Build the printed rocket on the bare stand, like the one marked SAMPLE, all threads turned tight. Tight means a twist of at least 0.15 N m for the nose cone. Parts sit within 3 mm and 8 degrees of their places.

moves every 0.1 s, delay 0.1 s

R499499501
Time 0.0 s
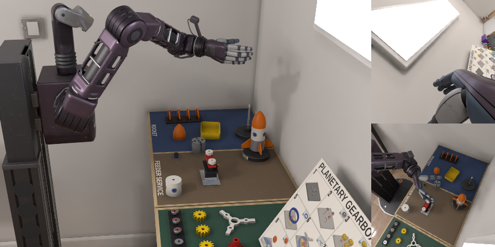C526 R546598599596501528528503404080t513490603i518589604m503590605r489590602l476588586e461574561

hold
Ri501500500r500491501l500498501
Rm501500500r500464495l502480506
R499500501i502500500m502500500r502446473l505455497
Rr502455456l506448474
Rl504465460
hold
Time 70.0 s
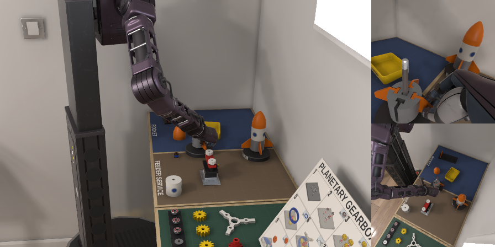C526 R521700631485587547596501530005t513529605i521546606m506548605r492536547l482536543e476618564

Rt500498500i499507499r500498505l501498505
Ri499501499r500499503l500499503
Ri500499500r500500502l500500501
R500495501r500501503l500500501
R500487501
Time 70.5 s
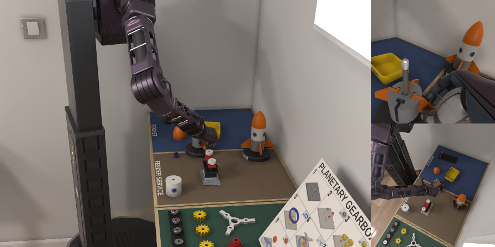C526 R521700631485587547596501529015t513525605i520553605m506553605r492534551l482534547e476618564

R500475501
R501463501r500500502l500500501
R500453502l500500501
R500446503l500500501
R499447512501500501500r500499501l500500501
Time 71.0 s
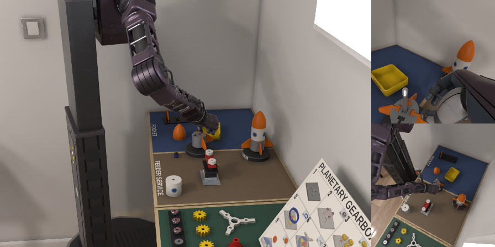C526 R521685631485587547596501529014t513526605i520553606m506553605r492534555l482534548e477609559

R498454527502501501500e517480496
R498467542503502502500l501499501e515505506
R498479553504502502500
R498490558505501503500
R496496560505501503500
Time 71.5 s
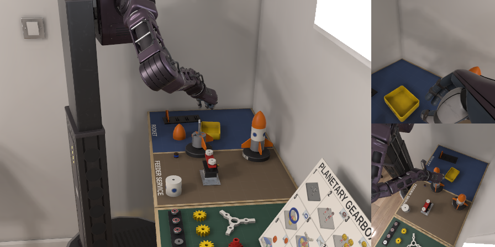C526 R520667647484585551596502527014t513526605i520553606m506553605r492534556l482533550e483605558

R496500560505501503500
R494502559505502503500
R490507558505502503500
R485512556505502502500
R479518552504501502500e483536545
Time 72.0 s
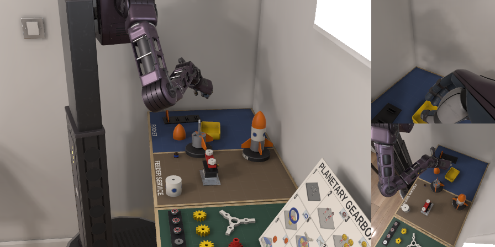C526 R518668673481580557597505525014t513526605i520553606m506553605r492534556l483533550e482631577

R473523546504502502500e477529540
R469528540504502502500e470523535
R465532535504502502500
R462534530504501502500
R460536528504501502500
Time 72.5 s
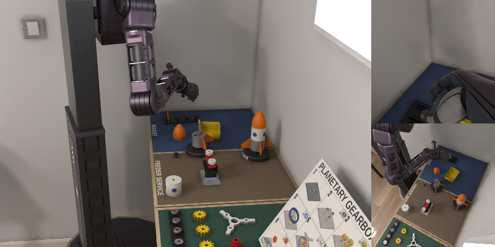C526 R503681696480575564597506523014t513526605i520553606m506553605r492534556l483533550e470645597

R463534525503501501500
R467531523503501501500
R475524518502501501500
R482518513
R490510508
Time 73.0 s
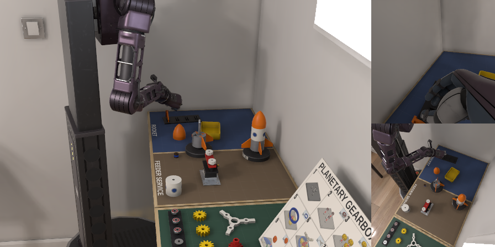C526 R487695707480571568597507522014t513526605i520553606m506553605r492534556l483533550e452648609

hold
R499501501
hold
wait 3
R501501501501500500500
hold
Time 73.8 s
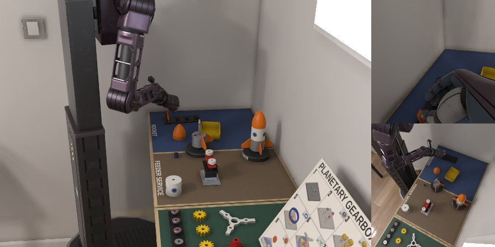C526 R485697708480571568597507522014t513526605i520553606m506553605r492534556l483533550e449648612

hold
hold
R500508501499499500500
R499516500499497500500
R499522500
R499522499500498500500
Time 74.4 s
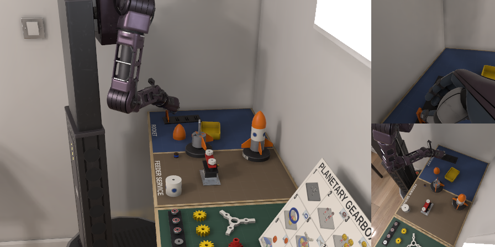C526 R486699708479571568597507522014t513526605i520553606m506553605r492534556l483533550e450648612

R500519500
R500516500
R500509501
hold
hold
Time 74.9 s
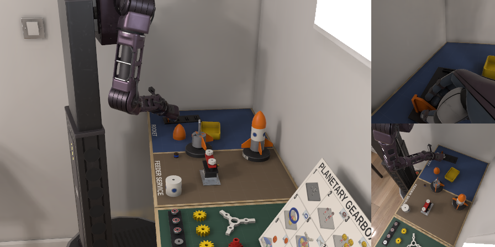C526 R485708707477571567597507525014t513526605i520553606m506553605r492534556l483533550e450649615

hold
R500501501t500506500i500494500m500496500
hold
Ri500494500m500495501
Rt500506499i500493499m500495500
Rt499505500m500495500
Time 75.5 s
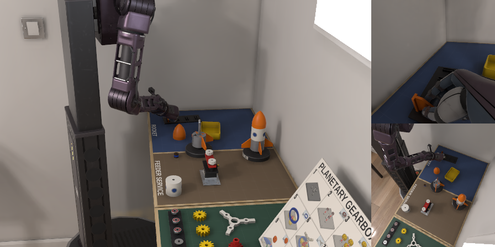C526 R485708708477571567597507525004t513531605i520547606m506549606r492534556l483533550e450649615

R500499500t499501500i500497500m500494500
R500493500t500505498i499498499m499498499e506500493
R501486500t501510496i498496498m499497498r500500498l500500499e506500490
R505479496500502500500t502515494i498495497m499496496l500500498
R511476490500505501500t502513495r500500497
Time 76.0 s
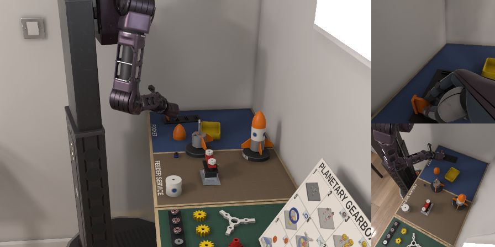C526 R485705707478571567597507524000t513533604i520545605m505546606r492534555l482533549e452649613

R521477480500510502500i498493497m500494497l501500498
R530480472500515502500r500500498l501500498
R535482467500518502500r500500498
R536483465500518502500e493494486
R537482465500518502500r500500498l500500498e496495487
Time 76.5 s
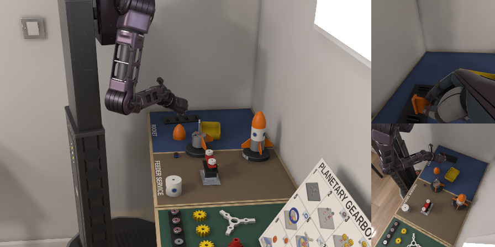C526 R498694695490570570599510504000t513533604i520545605m506546605r492533552l483533546e449647606

R538482465500518501500e498496489
R537483465500519501500r500500498e497497492
R536483467500518502500
R533484470500517502500r499501498l500501499
R528486475500514501500
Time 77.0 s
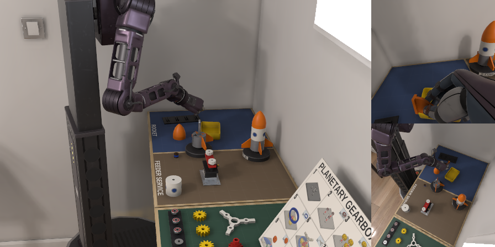C526 R516686678509570571596514475000t513533604i520545605m506546605r492533550l483533544e448645600

R521490482500511501500
R515493487500508500500
R508496494
Ri499493498r500501499l500501499
R500500501
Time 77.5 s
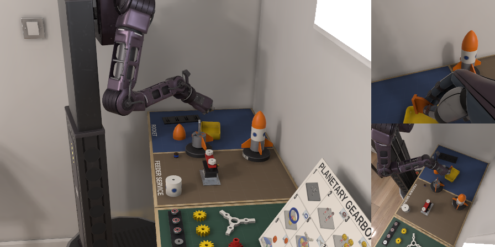C526 R524682670518570569591514462000t513533604i520545605m506546605r491534548l482534544e449645600

hold
hold
B497501500
B488503500
B474506500
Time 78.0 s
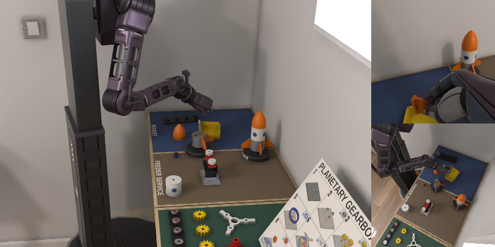C526 R524682670518570569591515462000t513533604i521545606m506546605r492535548l482535543e448645600

R497499501500500500500 B460510500
R494498500 B450513500
B444515500
B441515500
B441515500
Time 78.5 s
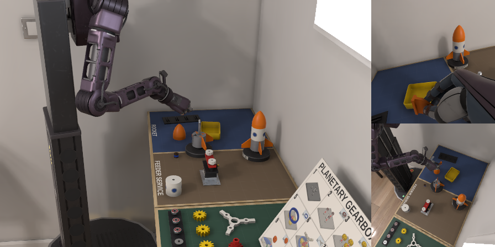C526 R500682668518570569591515462000t513533604i521545606m506546605r492535548l482535543e427645598

B446514499
B454512499
B465509500
B478505500
hold
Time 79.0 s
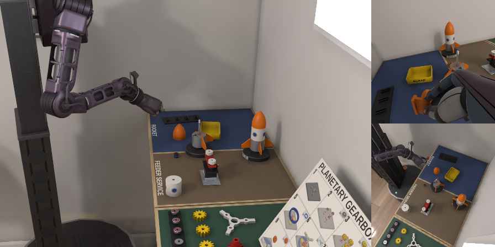C526 R476682665518570569591514461000t513533604i521545606m506546605r492535548l482535543e401645595

hold
hold
hold
hold
hold
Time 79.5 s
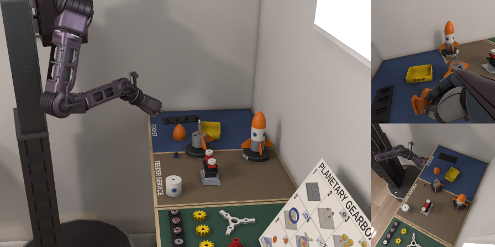C526 R475682665518570569591515461000t513533604i521545606m506546605r492535548l482535543e399645594

hold
hold
R506498496500503500500
R512495490500507501500
R520491482501513501500
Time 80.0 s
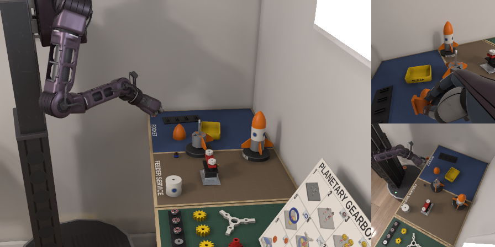C526 R476681664520570569590515459000t513533604i521545606m506546605r492535548l482535543e399645594

R527488476501517502500
R534487470501520502500e508505510
R538487466501522502500e513506511
R540490464501524501500e515507515
R540491465502524501500e521506511
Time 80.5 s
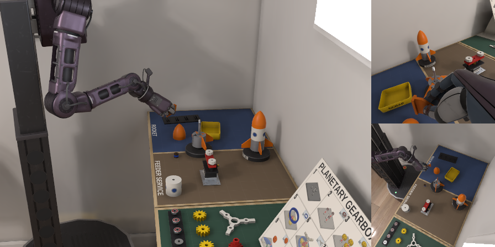C526 R489676652535569563576518438000t513533604i521545606m506546605r492535548l482535543e402647598

R535494469502522501500e525504505
R530495474501518501500t502511496i497492497r500501499e524503504
R522498481501513501500e516502506
R515498488500509500500e510502507
R507499494500505500500
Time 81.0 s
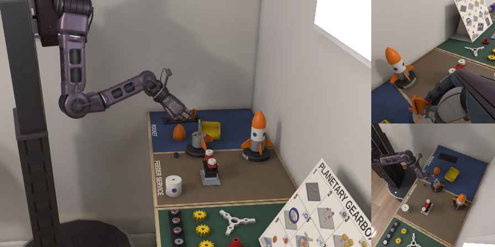C526 R506674637552568551552522417000t513533604i520545606m506546605r492536547l482535543e411649602

hold
hold
hold
R499507503498503499500e501500501
R499514503497506498500e502501502
R498522504495510497500e502502507
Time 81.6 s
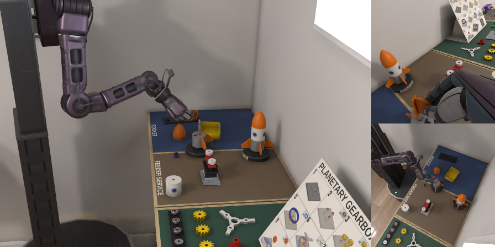C526 R507675635556569546546520414000t513533604i519545606m506545605r492536547l482535543e413649603

R498526503494512496500e502502511
R498527504495510497500e502502512
R499526503e504501505
R499521502499502499500e505500499
R499515500e506499495
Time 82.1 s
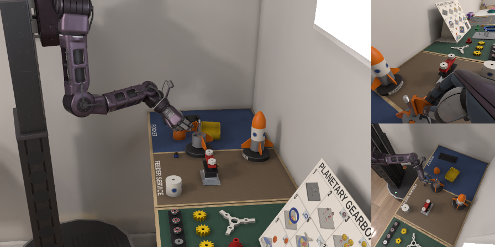C526 R507687636565569534535513407000t513533604i519545606m506545605r492536547l482535543e414650607

R499508500
hold
hold
R500499501
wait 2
R500501501
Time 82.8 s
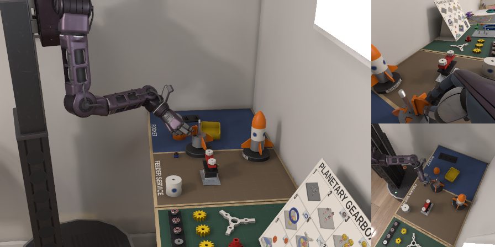C526 R507690636565568533534512407000t513533604i519545606m506545605r492536547l482535543e415650605

R500502501500500501500
R500503501
R500503501
R500503501
R500502500
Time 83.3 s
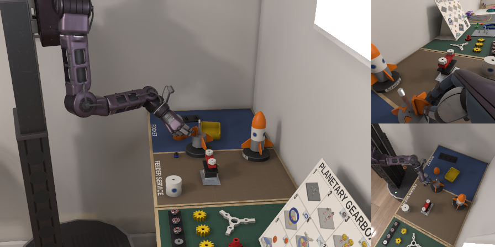C526 R507691636564569533534513407000t513533604i519545606m506545605r492536547l482535543e416650606

R500501499
R501501499
R500502500496501498500
R499502503493500497500
R498502505491500496500
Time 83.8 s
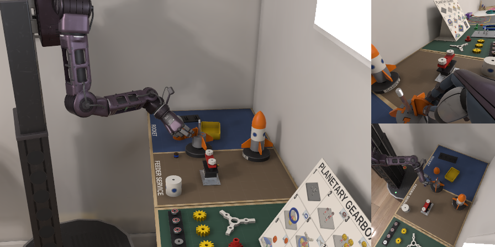C526 R507692635565569532534511407000t513533604i519545606m506545605r492536547l482535543e416650606

R499502505491500496500
R499501504494500497500
Rt501511496i499493497m499496498
hold
hold
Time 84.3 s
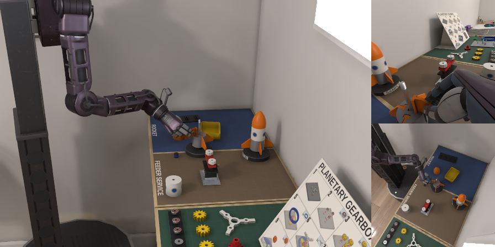C526 R507692636568569525535499406000t513533604i520545606m505545605r492536547l482535543e415650609

R500506501499500499500
R500511501
R500515501498500499500
R499515501498499499500
R500514501
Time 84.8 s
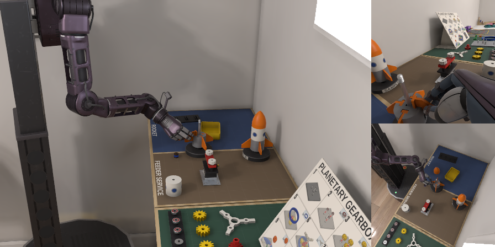C526 R507696636569568523535497406000t512533604i520544605m505546605r492536547l482535543e416650610

R500511500500498500500
R500507500
hold
hold
hold
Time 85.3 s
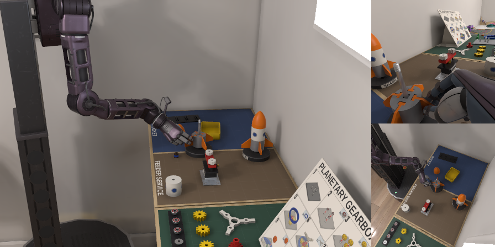C526 R507700636569568525537497407000t513533604i520545605m505546605r492536547l482535543e417650611

R500500501t501506498i499497499m500498499
Rt500501500i500499500m500499500
Rt500498500i500502500m500502500
Rt500496500i500504500m500504500
Rt500494500i501508500m500507500r500500501l500500501
Rt500494500i500507500m500505500r500497503l500499504
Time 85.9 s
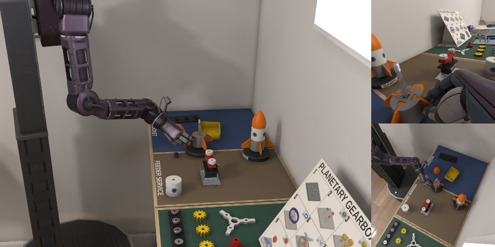C526 R507700636569568525537497407003t512531604i520547606m505548605r492536547l482535543e417650611

Rt500497500i500504500r500498505
Rr500499503
Rr500500502l501498503
R500495501t500489500i500511500m500511500r500501503l501499503
R500487501t500477500i500523500m500523500r500501503e499499494
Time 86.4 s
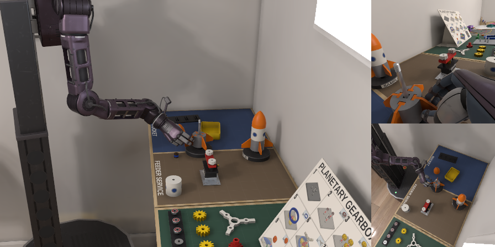C526 R507700636569568525537497407014t512526604i520553606m505553605r492534551l482534547e417650611

R497478494t500470500i500529500m500526501r500501503e495498487
R492473482m500522500r500500502l500500501e488496477
R486476468500501500500m500512499e481493468
R482484455e478489460
R479492448e476485456
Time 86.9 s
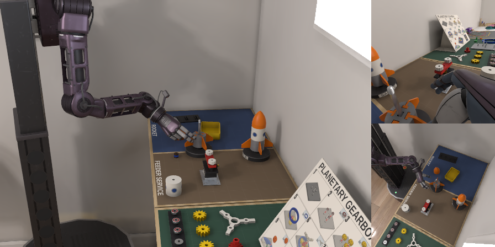C526 R505691630569568524536497407074t512496605i520583606m505582606r492534555l482533550e412649603

R478496446501501500500e476481456
R478497446e476478458
R478499445501501500500e477475461
R478501445e478473464
R478503445501501500500e476476473
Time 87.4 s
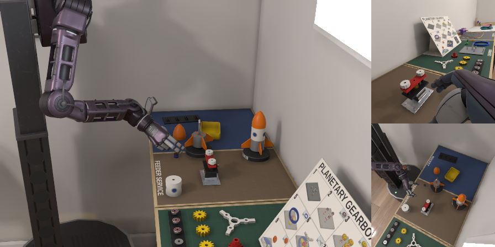C526 R494689604569568525535498406076t512495604i520583606m505584605r492534555l482533550e401640582

R478505446e470482488
R478508446500502500500e467490502
R479511450500502500500e470496511
R482513456e479500513
R486513466e487502512
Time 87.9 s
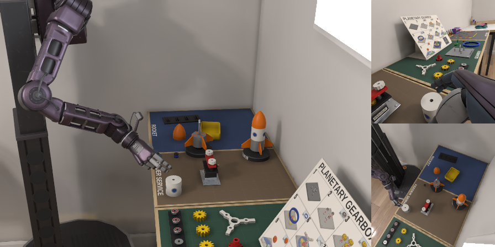C526 R484692578569568525534500406076t512495604i520583606m505584605r492534555l482533550e387632577

R490511476e493504511
R495507487e496505510
R498503495
hold
hold
